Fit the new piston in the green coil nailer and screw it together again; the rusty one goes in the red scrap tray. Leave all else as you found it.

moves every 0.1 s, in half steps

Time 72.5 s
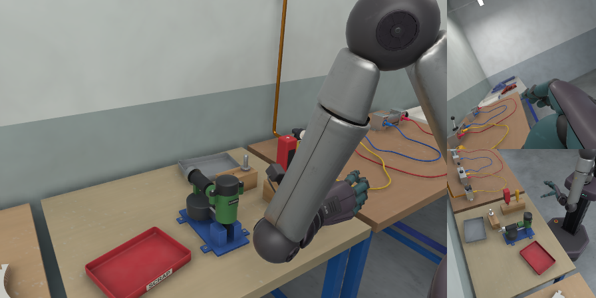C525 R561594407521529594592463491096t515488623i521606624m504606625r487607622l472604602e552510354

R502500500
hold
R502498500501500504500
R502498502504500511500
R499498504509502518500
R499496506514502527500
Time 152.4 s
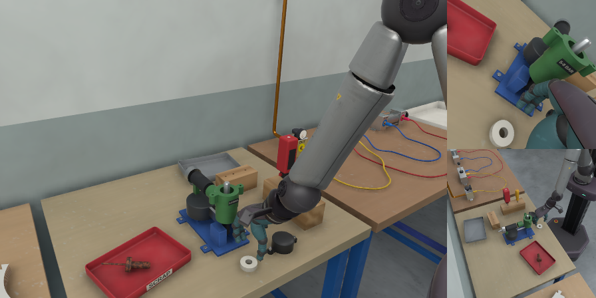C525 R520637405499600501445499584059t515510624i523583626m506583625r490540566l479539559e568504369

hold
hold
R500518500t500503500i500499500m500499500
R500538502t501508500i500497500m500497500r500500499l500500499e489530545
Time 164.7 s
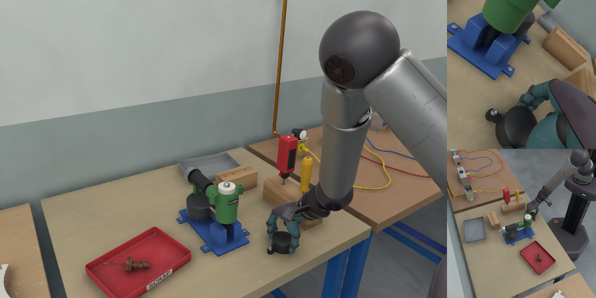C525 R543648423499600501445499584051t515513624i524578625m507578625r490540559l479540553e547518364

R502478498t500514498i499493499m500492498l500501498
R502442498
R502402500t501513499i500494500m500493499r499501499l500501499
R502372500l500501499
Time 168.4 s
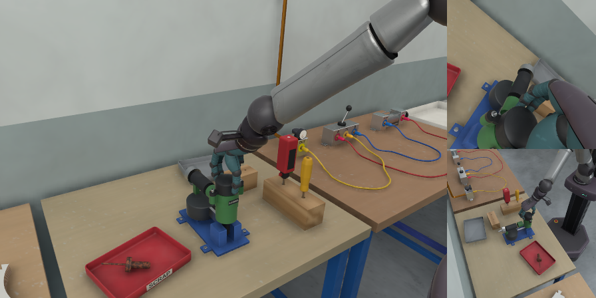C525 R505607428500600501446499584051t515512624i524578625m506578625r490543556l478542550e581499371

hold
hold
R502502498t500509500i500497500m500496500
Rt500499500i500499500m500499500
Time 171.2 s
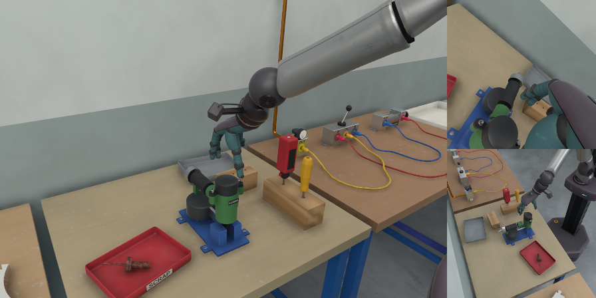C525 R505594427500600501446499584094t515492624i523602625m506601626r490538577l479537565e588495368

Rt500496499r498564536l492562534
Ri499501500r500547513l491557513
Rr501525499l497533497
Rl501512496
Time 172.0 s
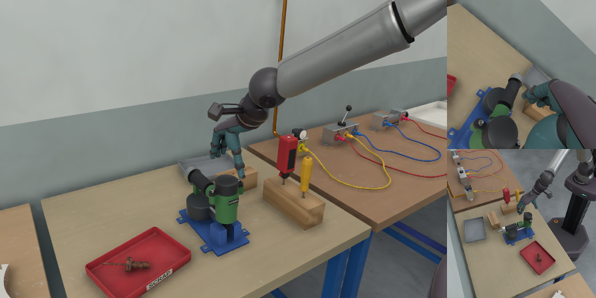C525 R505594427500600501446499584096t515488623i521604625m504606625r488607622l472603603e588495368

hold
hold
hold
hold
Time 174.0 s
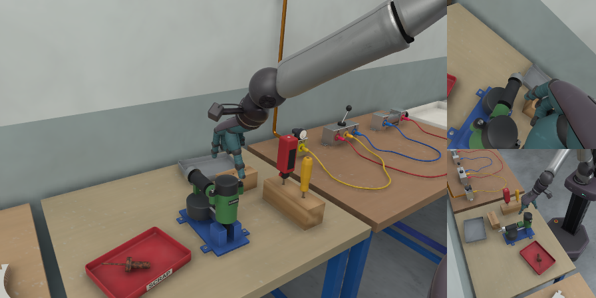C525 R505594428500600501446500584072t515488623i516606624m506543575r490540566l479539560e587495366

Re471496465
Re471498465
Re471498465
Re473500467
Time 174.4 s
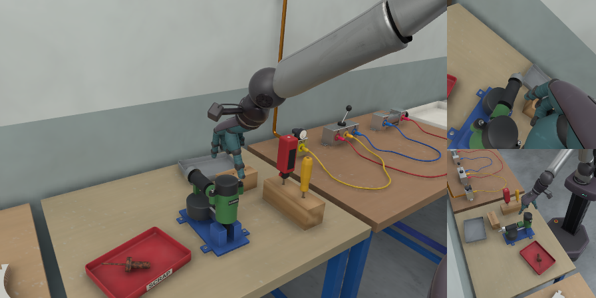C525 R505594427500600501446500584072t515488623i516606624m506543575r490540566l479539560e582494360

R504498501t500503501i499497501e473500467
R517510509509500508500t500512502i499488502e476500464
R536524518522500516500
R549536524531500521500t500513500i500487500
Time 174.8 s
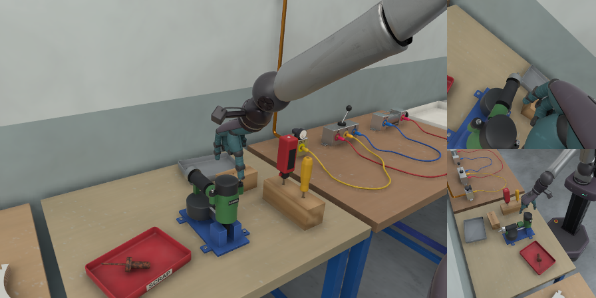C525 R507595429497600505446494584057t515497625i515595626m506543575r490540566l479539560e578494354

R553538523533498524500t500509499i500490499
R544528517527498519500t500509500i500490500
Rt500513500i500487500
Rt500513500i500487500
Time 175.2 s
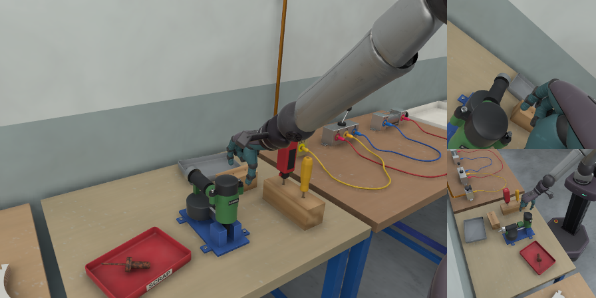C525 R514601432486597520447476581039t515509625i515582625m506543575r490540566l479539560e567497344

Ri500488500
Rt500509500i500489500
Rt500508500i500495500
Rt500505500
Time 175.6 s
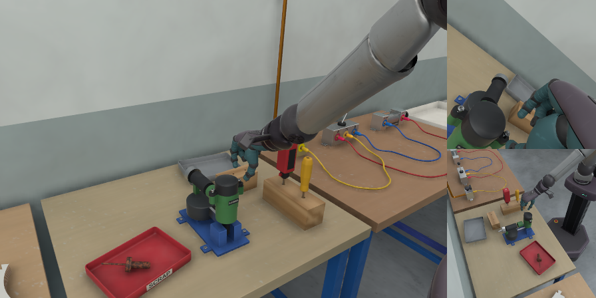C525 R514601433486597521447474581019t515522625i515569625m506543574r490540566l479539560e566498343

Rt500504499i501493499m500500499r500500499l500500499
Rt500504500i500497500m500501500r500499500
Rt500506499i500493499m500500499r500500499
R502502500498500500500t500503500i500498500m500500501r500500501
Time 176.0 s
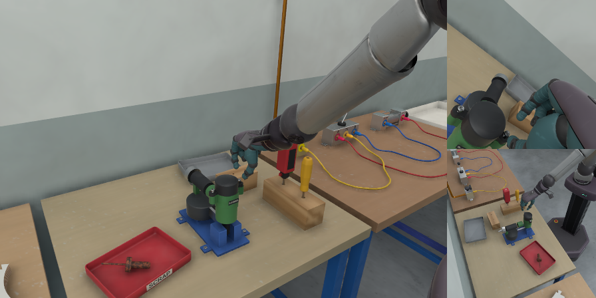C525 R514601433486597521447474581012t515527624i515565625m506544574r490540566l479539559e566498343

R500508502489500494500t499500500i499500500
R499514506482500489500t500505499i500495499m500500499r500500499
R499514508476500484500t500499500i500501500m500501500r501500500
R499514508478500484500t501507498i501493498m500500499r500500499l500500499
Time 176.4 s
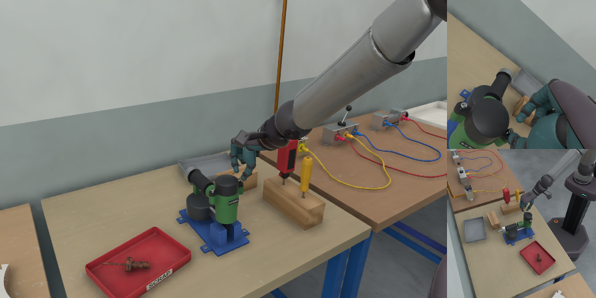C525 R514603433490598515447482583007t515530624i515562625m506543574r490540566l479539559e572496352

R497512506482500489500t500499500i500501500m500500501r500500501l500500501
R498516502t501507499i501493499m500500499r500500499l500500499
R500516498t501512497i502489497m500500497r500500497l501500497
R500512498t501516495i502485494l501500497
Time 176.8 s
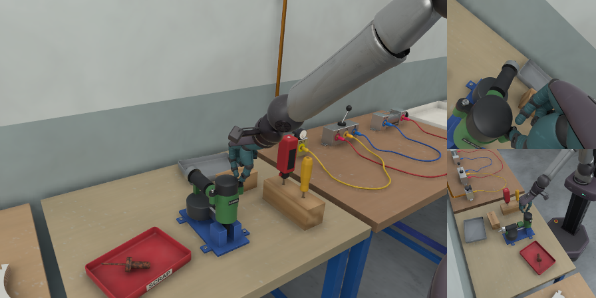C525 R513605434496600506446493584002t516534623i516558624m506544573r490540565l478539559e577496361

Rt499494502i498508502m500500502r500500501l500500502
Rt499489504i498513504m500500502l500500502
Rt499489503i498511503m500500502
Rt499493502m500500501l500500501
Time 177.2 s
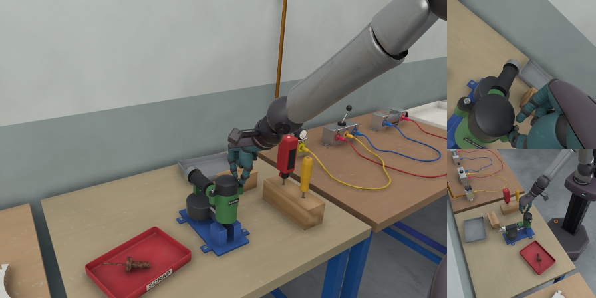C525 R513606434496600505446493584005t515533624i515562625m506544574r490540565l479539559e576497361

Rt500499500
hold
hold
hold
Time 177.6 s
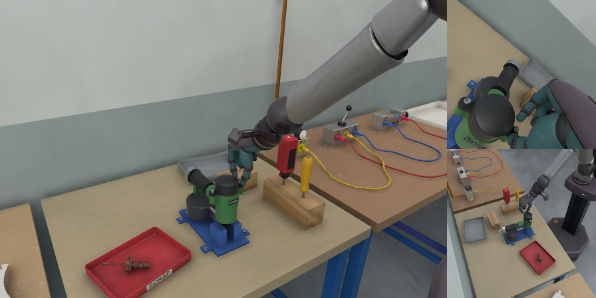C525 R513607434496600505446493584009t515530625i515563625m506544574r490540566l478539560e576497361

hold
hold
hold
hold
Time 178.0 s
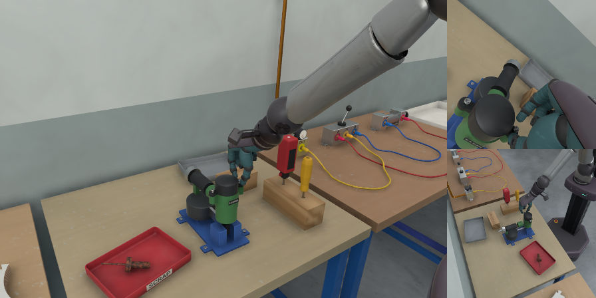C525 R513607434496600505446493584009t515530625i515563625m506544574r490540566l478539560e576497361

hold
R502500498
R503500496t500506500i500497501
hold
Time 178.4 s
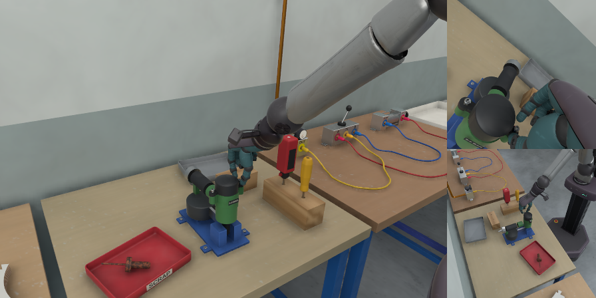C525 R513607433496600505446493584007t515531625i515563625m506544574r490540566l478539560e576497361

Rt500506500i501495500
Rt500505500i501493500
Rt500505500i501493500
Rt500501500i501494500
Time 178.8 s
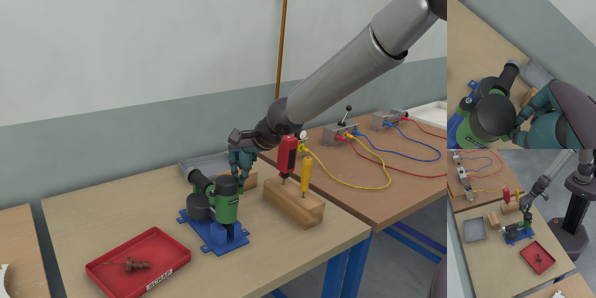C525 R513607433496600505446493584000t515537625i516558626m506544574r490540566l478539560e576497361

Rt500504498i501495498m500500499
Rt500509496i501492496m500500497r500500498l501500497
Rt501510497r500500497
Ri501494498m500500497
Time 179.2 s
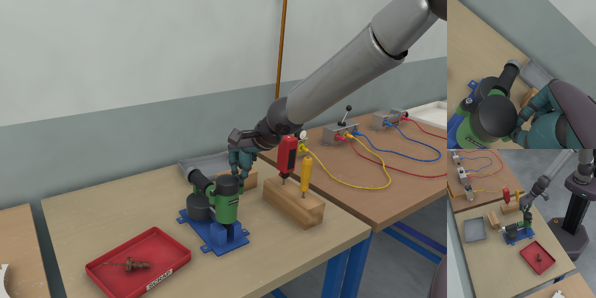C525 R513607433496600505446493584000t516539624i516554625m506544572r490540564l479539557e576497361

Rt500506499i501496499m500500497r500500497l500500497
Ri501495499m500500497r500500497
Rt500506498i501494498m500500497
Rt500507498i500493498m500500497r500501497l500501498
